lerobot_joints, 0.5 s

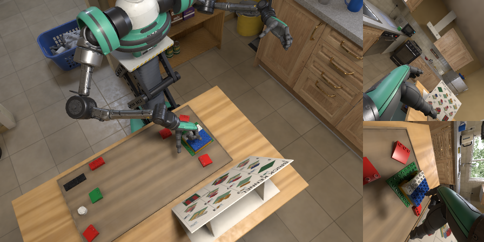R joints 40 49 -46 107 58 -59 -59, 522 -164 980, 56 -22 -80, 6 97 -22, 72, tips 15 -12 123, 15 106 124, 6 44 74, -10 40 66, -22 39 60. L joints -11 44 32 106 -66 46 -149, 475 377 1190, 39 -92 -2, -92 -39 2, 96, tips 15 12 123, 21 -106 124, 4 -106 125, -13 -107 122, -28 -104 102. Torso joints 362. Base. Camera 892 -485 2014, -40 31 -86, 66 75 -4
{"right_j1.pos": 39.7, "right_j2.pos": 48.8, "right_j3.pos": -46.4, "right_j4.pos": 106.9, "right_j5.pos": 58.1, "right_j6.pos": -59.2, "right_j7.pos": -58.7, "right_grip.pos": 75, "right_thumb_x.pos": 15.2, "right_thumb_y.pos": -11.8, "right_thumb_z.pos": 122.7, "right_index_x.pos": 15.0, "right_index_y.pos": 105.7, "right_index_z.pos": 123.7, "right_middle_x.pos": 6.1, "right_middle_y.pos": 43.8, "right_middle_z.pos": 74.3, "right_ring_x.pos": -9.8, "right_ring_y.pos": 40.0, "right_ring_z.pos": 65.7, "right_little_x.pos": -21.6, "right_little_y.pos": 39.1, "right_little_z.pos": 59.6, "left_j1.pos": -11.4, "left_j2.pos": 43.8, "left_j3.pos": 31.7, "left_j4.pos": 105.9, "left_j5.pos": -66.4, "left_j6.pos": 45.6, "left_j7.pos": -148.6, "left_grip.pos": 100, "left_thumb_x.pos": 15.1, "left_thumb_y.pos": 12.0, "left_thumb_z.pos": 123.1, "left_index_x.pos": 21.1, "left_index_y.pos": -105.6, "left_index_z.pos": 124.2, "left_middle_x.pos": 4.0, "left_middle_y.pos": -106.2, "left_middle_z.pos": 125.3, "left_ring_x.pos": -12.6, "left_ring_y.pos": -106.9, "left_ring_z.pos": 121.5, "left_little_x.pos": -28.1, "left_little_y.pos": -104.4, "left_little_z.pos": 102.2, "t1.pos": 361.7, "forward.pos": 0.0, "left.pos": 0.0, "turn_left.pos": 0.0}

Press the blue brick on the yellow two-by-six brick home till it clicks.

{"right_j1.pos": 37.4, "right_j2.pos": 47.9, "right_j3.pos": -47.7, "right_j4.pos": 104.6, "right_j5.pos": 56.2, "right_j6.pos": -55.8, "right_j7.pos": -59.8, "right_grip.pos": 75, "right_thumb_x.pos": 15.2, "right_thumb_y.pos": -11.8, "right_thumb_z.pos": 122.7, "right_index_x.pos": 15.0, "right_index_y.pos": 105.4, "right_index_z.pos": 123.9, "right_middle_x.pos": 6.1, "right_middle_y.pos": 43.8, "right_middle_z.pos": 74.4, "right_ring_x.pos": -9.9, "right_ring_y.pos": 39.9, "right_ring_z.pos": 65.7, "right_little_x.pos": -21.4, "right_little_y.pos": 38.9, "right_little_z.pos": 59.1, "left_j1.pos": -11.0, "left_j2.pos": 44.1, "left_j3.pos": 31.2, "left_j4.pos": 105.4, "left_j5.pos": -66.4, "left_j6.pos": 45.5, "left_j7.pos": -148.6, "left_grip.pos": 100, "left_thumb_x.pos": 15.0, "left_thumb_y.pos": 12.0, "left_thumb_z.pos": 123.1, "left_index_x.pos": 21.1, "left_index_y.pos": -105.6, "left_index_z.pos": 124.2, "left_middle_x.pos": 4.0, "left_middle_y.pos": -106.2, "left_middle_z.pos": 125.3, "left_ring_x.pos": -12.6, "left_ring_y.pos": -106.9, "left_ring_z.pos": 121.5, "left_little_x.pos": -28.1, "left_little_y.pos": -104.4, "left_little_z.pos": 102.2, "t1.pos": 361.6, "forward.pos": 0.0, "left.pos": -0.1, "turn_left.pos": 0.0}
